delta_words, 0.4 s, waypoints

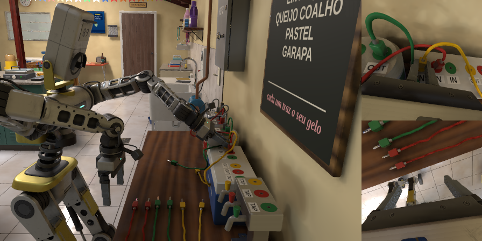R -195 451 754, 0 100 0, -11 0 -99, 110. L 183 384 1000, 82 56 -10, -13 0 -99, 17. Base. Camera 553, 1 28 96, 100 -2 0

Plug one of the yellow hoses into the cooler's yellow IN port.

R right 0 L up 5 tipright 1 close 17 B500500500
